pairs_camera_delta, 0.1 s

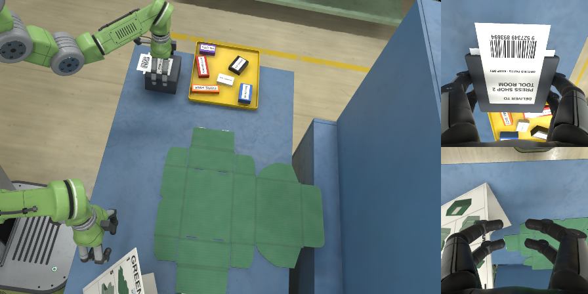R -288 236 1072, 8 52 85, 11 -85 51, 32, tips 18 -24 131, 18 24 131, -18 24 131, -18 -24 131. L -202 -278 1519, -7 51 86, 11 -85 51, 113, tips 18 61 148, 18 -68 146, -18 -68 146, -18 61 148. Base. Camera 2064, 13 -50 -85

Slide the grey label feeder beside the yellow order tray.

R: position x=+1 y=-1 z=+1 rotation rx=-0.1 ry=-0.1 rz=+0.0 thumb thumb_x=+0 thumb_y=+0 thumb_z=+0 index index_x=+0 index_y=+0 index_z=+0 middle middle_x=+0 middle_y=+0 middle_z=+0 ring ring_x=+0 ring_y=+0 ring_z=+0 | L: position x=+8 y=-28 z=+18 rotation rx=+0.0 ry=+0.0 rz=-0.2 grip=-15 thumb thumb_x=+0 thumb_y=-39 thumb_z=+0 index index_x=+0 index_y=+69 index_z=-7 middle middle_x=+0 middle_y=+68 middle_z=-6 ring ring_x=+0 ring_y=-59 ring_z=-7 | base forward=+0 left=+0 turn_left=+0.0
